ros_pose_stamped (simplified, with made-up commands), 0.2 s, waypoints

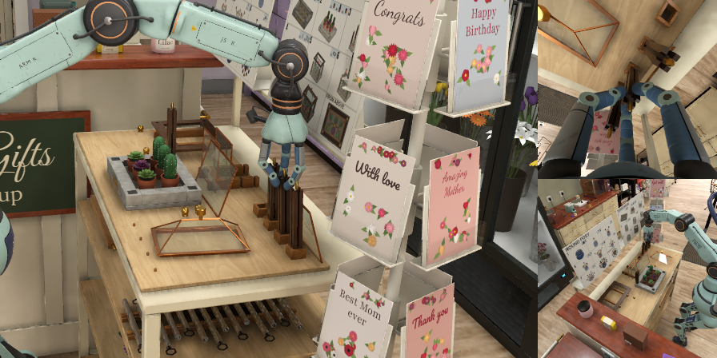R 592 -227 1006, 1 0 -100, 100 -1 1, 14, tips 0 -11 147, 16 7 148, -16 7 148. Base. Camera 3 -1603 1617, 35 86 -38, 93 -35 7
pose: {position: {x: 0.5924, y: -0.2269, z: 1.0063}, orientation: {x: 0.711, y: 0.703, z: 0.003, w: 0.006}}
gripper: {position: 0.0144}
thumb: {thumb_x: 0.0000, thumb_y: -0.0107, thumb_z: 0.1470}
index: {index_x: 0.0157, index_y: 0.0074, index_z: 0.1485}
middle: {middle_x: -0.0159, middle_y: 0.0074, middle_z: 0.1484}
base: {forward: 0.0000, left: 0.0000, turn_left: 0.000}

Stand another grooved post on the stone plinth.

pose: {position: {x: 0.5921, y: -0.2269, z: 1.0062}, orientation: {x: 0.711, y: 0.703, z: 0.003, w: 0.006}}
gripper: {position: 0.0000}
thumb: {thumb_x: 0.0000, thumb_y: -0.0067, thumb_z: 0.1450}
index: {index_x: 0.0062, index_y: 0.0051, index_z: 0.1452}
middle: {middle_x: -0.0069, middle_y: 0.0050, middle_z: 0.1454}
base: {forward: -0.0002, left: 0.0002, turn_left: 0.000}
